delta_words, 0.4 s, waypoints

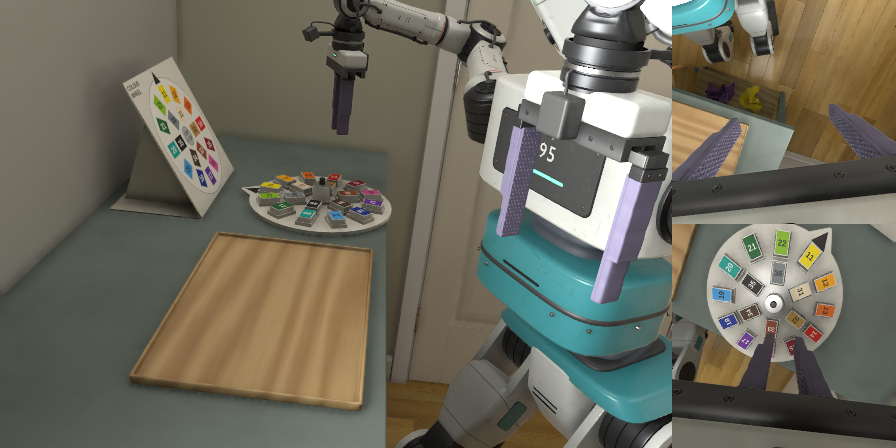R 40 376 1337, 0 100 0, -28 0 96, 29. L 237 266 554, 0 100 0, 41 0 -91, 128. Base. Camera 551, 3 41 91, 100 -8 0

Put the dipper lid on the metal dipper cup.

R right 3 away 4 cw 1 L right 0 tipaway 0 B500500500
